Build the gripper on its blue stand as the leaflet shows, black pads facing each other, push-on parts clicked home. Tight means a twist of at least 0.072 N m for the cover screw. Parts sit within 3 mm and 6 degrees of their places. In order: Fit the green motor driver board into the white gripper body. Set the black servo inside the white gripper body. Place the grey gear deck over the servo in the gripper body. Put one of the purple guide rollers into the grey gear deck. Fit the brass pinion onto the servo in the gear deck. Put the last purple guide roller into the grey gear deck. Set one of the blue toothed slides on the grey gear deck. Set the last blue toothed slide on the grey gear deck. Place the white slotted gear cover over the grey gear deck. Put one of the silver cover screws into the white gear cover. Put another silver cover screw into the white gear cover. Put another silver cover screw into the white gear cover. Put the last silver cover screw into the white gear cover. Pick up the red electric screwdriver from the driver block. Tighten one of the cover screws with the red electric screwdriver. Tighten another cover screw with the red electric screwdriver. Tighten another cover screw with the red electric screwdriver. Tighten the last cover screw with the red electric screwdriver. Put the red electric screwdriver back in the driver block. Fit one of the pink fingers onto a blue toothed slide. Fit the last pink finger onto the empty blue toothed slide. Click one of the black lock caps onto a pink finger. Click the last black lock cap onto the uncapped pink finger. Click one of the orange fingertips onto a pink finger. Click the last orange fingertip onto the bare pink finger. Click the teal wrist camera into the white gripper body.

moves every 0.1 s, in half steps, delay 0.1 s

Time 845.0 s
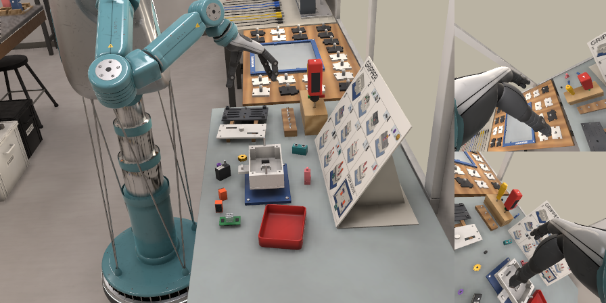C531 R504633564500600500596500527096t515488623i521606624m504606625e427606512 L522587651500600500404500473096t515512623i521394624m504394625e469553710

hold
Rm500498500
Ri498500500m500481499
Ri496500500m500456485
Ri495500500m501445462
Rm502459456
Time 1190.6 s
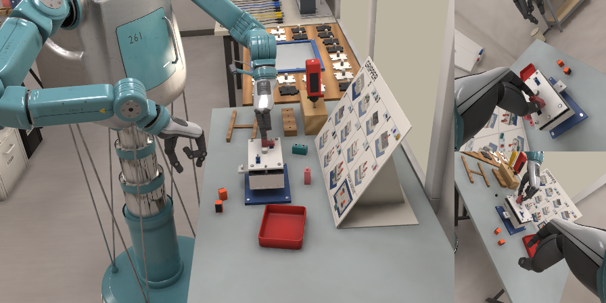C531 R465653495501600500592500540017t515524624i515569625m507544574e373596475 L510665548502600499503501600006t515468625i515437626m507456567e505625643

Lt500503500i500497500
Lt500503500i500498500m500500502
hold
Lm500500502
Lm500500502
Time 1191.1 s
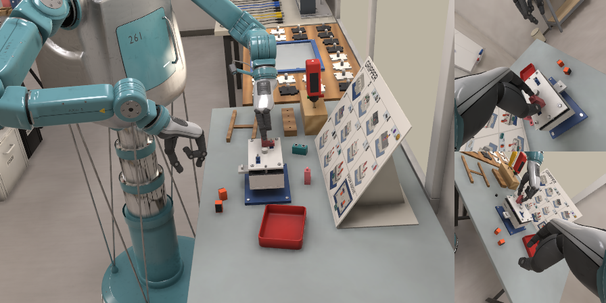C531 R465653495500600500592500540017t515524624i515569625m507544574e373596475 L510665548502600499503501600011t515471625i516435626m507456570e505625643

Lm500500502
Lm500500502
Lm500500502
Lm500500502
R502500501 L500498500m500500502
R521498512501504502500 L500480500m500500502
R543498524501508502500 L500462500
R566498536501510502500 L500458506
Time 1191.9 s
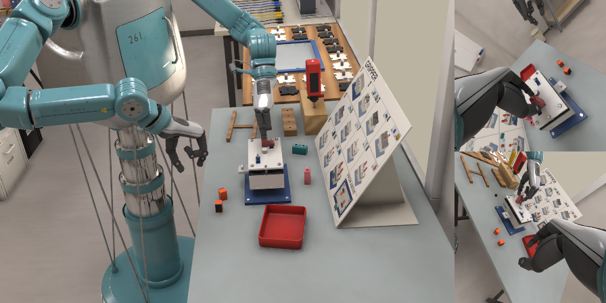C531 R467653497500600500593500538017t515524624i515569625m507544574e377599475 L510662548502600499503501600011t515472625i516435626m507456573e506624643

R581502544501514504500 L501464516t500502500i499498500
R592504549501518504500 L502476539t500503500i499497500
R597506552501520502500 L502488562
R597508556500520500500 L501502584501500502500i500499500
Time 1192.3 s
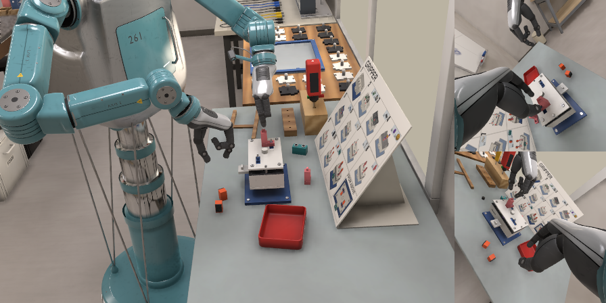C531 R485653506497600502596502527017t515524624i515569625m507544574e397608479 L510656554503600499502501600014t515474625i515433626m507456574e508622650

R597510556500520500500 L501508598
R597514556499520498500 L501512604501502502500
R593518557498522499500 L503516606
R591522558498522499500 L501518606
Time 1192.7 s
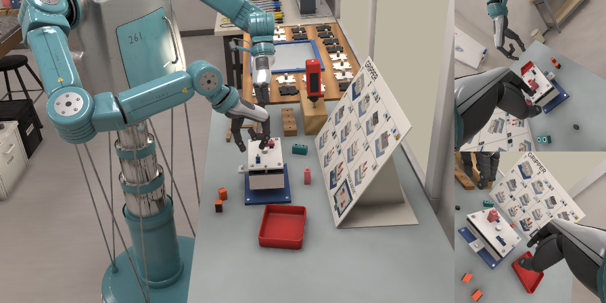C531 R506656518497600502599503513017t515524624i515569625m507544574e418614490 L511657575502600499503501600015t515474625i515432626m507456574e505619673

R589528558499522498500 L501518604501500502500
R587536559499522496500 L501516598
R582546556497522497500 L503514591
R570560550497522497500 L501512579501500502500
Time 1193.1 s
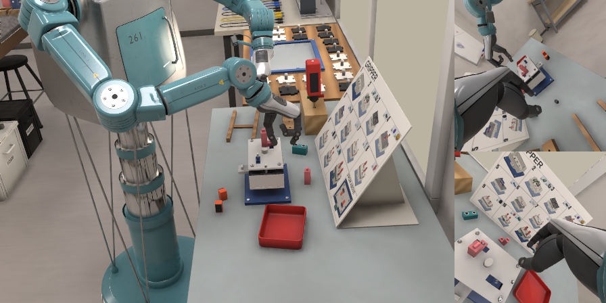C531 R526663530498600502600503496017t515524624i515569625m507544574e436616507 L511661596501600499503501600015t515474625i515432626m507456574e500607693

R555568542496520495500 L501510565
R534570527496516495500e528508563 L500508548
R517566514499514496500e519502542 L500504535502502501500
R507556504e511498524 L501502518
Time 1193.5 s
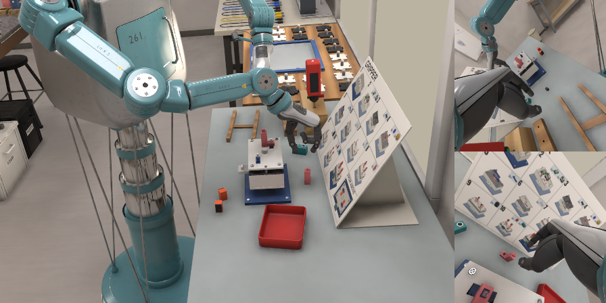C531 R536676537499600500598501483017t515524624i515569625m507544574e443617521 L512663609501600499503501600015t515474625i515432626m507456574e498597701

R502540499499504498500e508496512
R499522498e503498503 L500500500
hold
hold
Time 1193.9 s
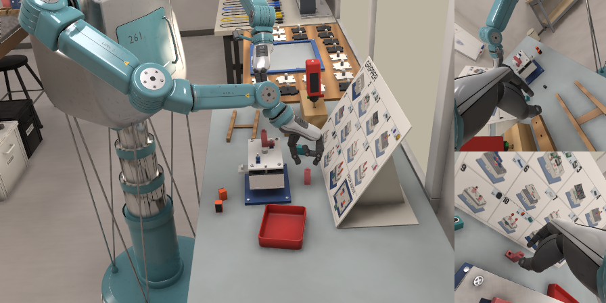C531 R537683538500600500598500480017t515524624i515569625m507544574e445617522 L512663611500600500504500600015t515474625i515432626m507456574e498597702

hold
R494478495499498504500t500499500i500501500 L506500486500492500500t500501500i500499500
R489452491498498507500 L513498469500482500500
R481428487499496509500 L521500452500474500500
